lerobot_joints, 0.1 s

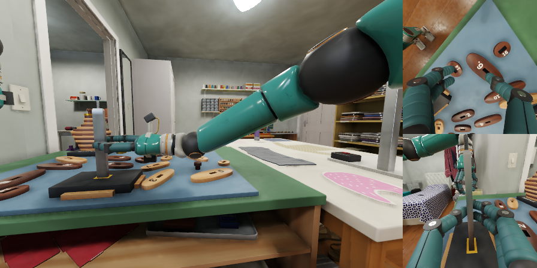R joints 106 18 -105 56 47 48 139, 529 249 979, -11 99 2, 99 11 0, 3, tips 0 -11 144, 12 10 146, -12 9 146. L joints 80 91 -53 84 -83 95 64, 493 482 976, 0 1 -100, 65 76 0, 57, tips 0 37 146, 12 -36 147, -12 -36 147. Torso joints 433. Base. Head 0 5. Camera 193 -1 1034, 100 0 -9, 0 -100 0
{"right_j1.pos": 106.2, "right_j2.pos": 18.4, "right_j3.pos": -105.4, "right_j4.pos": 56.1, "right_j5.pos": 46.9, "right_j6.pos": 47.9, "right_j7.pos": 139.2, "right_grip.pos": 2, "right_thumb_x.pos": 0.0, "right_thumb_y.pos": -10.7, "right_thumb_z.pos": 144.2, "right_index_x.pos": 11.5, "right_index_y.pos": 9.6, "right_index_z.pos": 146.0, "right_middle_x.pos": -11.5, "right_middle_y.pos": 9.4, "right_middle_z.pos": 145.9, "left_j1.pos": 80.4, "left_j2.pos": 91.2, "left_j3.pos": -53.0, "left_j4.pos": 84.0, "left_j5.pos": -82.9, "left_j6.pos": 95.1, "left_j7.pos": 64.2, "left_grip.pos": 45, "left_thumb_x.pos": 0.0, "left_thumb_y.pos": 37.3, "left_thumb_z.pos": 145.8, "left_index_x.pos": 11.5, "left_index_y.pos": -36.5, "left_index_z.pos": 146.5, "left_middle_x.pos": -11.5, "left_middle_y.pos": -36.4, "left_middle_z.pos": 146.7, "t1.pos": 433.0, "forward.pos": 0.0, "left.pos": 0.0, "turn_left.pos": 0.0, "pan.pos": 0.0, "tilt.pos": 5.0}

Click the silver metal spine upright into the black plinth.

{"right_j1.pos": 105.0, "right_j2.pos": 17.0, "right_j3.pos": -106.5, "right_j4.pos": 53.9, "right_j5.pos": 45.9, "right_j6.pos": 48.2, "right_j7.pos": 139.6, "right_grip.pos": 0, "right_thumb_x.pos": 0.0, "right_thumb_y.pos": 18.2, "right_thumb_z.pos": 126.3, "right_index_x.pos": 11.5, "right_index_y.pos": -14.5, "right_index_z.pos": 133.8, "right_middle_x.pos": -11.5, "right_middle_y.pos": -14.6, "right_middle_z.pos": 133.8, "left_j1.pos": 80.8, "left_j2.pos": 90.9, "left_j3.pos": -52.9, "left_j4.pos": 83.2, "left_j5.pos": -83.0, "left_j6.pos": 95.4, "left_j7.pos": 63.8, "left_grip.pos": 45, "left_thumb_x.pos": 0.0, "left_thumb_y.pos": 37.7, "left_thumb_z.pos": 146.0, "left_index_x.pos": 11.5, "left_index_y.pos": -36.8, "left_index_z.pos": 146.6, "left_middle_x.pos": -11.5, "left_middle_y.pos": -36.7, "left_middle_z.pos": 147.0, "t1.pos": 431.7, "forward.pos": 0.1, "left.pos": 0.0, "turn_left.pos": 0.0, "pan.pos": 0.0, "tilt.pos": 5.2}
